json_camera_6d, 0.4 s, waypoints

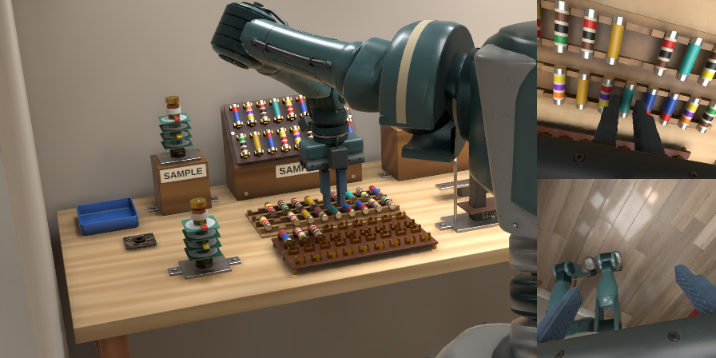R 777 -79 1133, 7 94 34, 87 11 -48, 110. L 123 41 1671, 7 94 33, 96 -16 23, 17. Base. Camera 648, -7 -94 -34
{"right": {"position": [0.777, -0.079, 1.133], "rotation": [0.493, -0.325, 0.807, 0.867, 0.113, -0.485], "gripper": 0.110}, "left": {"position": [0.123, 0.041, 1.671], "rotation": [-0.267, -0.302, 0.915, 0.961, -0.157, 0.229], "gripper": 0.017}, "base": [0.000, 0.000, 0.000]}

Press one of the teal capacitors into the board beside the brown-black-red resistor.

{"right": {"position": [0.777, -0.079, 1.133], "rotation": [0.493, -0.325, 0.807, 0.867, 0.113, -0.485], "gripper": 0.110}, "left": {"position": [0.124, 0.056, 1.678], "rotation": [-0.267, -0.302, 0.915, 0.961, -0.157, 0.229], "gripper": 0.017}, "base": [0.000, 0.000, 0.000]}
